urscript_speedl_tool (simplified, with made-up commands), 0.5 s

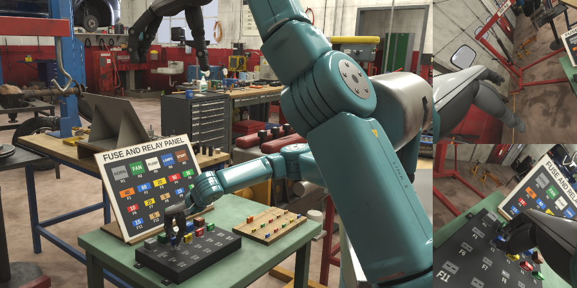R -113 568 1082, -5 100 5, -74 -7 67, 4, tips 15 38 124, 24 56 125, 7 57 125. L -76 31 689, -10 100 2, 98 10 -19, 96, tips 15 12 123, 21 -106 124, 4 -106 125. Base. Camera 639, 0 25 97, 100 -2 0

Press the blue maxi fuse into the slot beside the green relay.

right: speedl(in_tool([-0.002, -0.001, 0.014, 0.00, 0.00, 0.00]), a=5)
right: rq_move(255)
right: set_thumb([0.001, 0.005, -0.002])
right: set_index([-0.001, -0.003, 0.000])
right: set_middle([-0.001, -0.004, -0.002])
left: speedl(in_tool([0.000, 0.000, 0.000, 0.00, 0.00, 0.00]), a=5)
left: rq_move(0)
left: set_thumb([0.000, 0.000, 0.000])
left: set_index([0.000, 0.000, 0.000])
left: set_middle([0.000, 0.000, 0.000])
set_base([0.000, 0.000, 0.000])
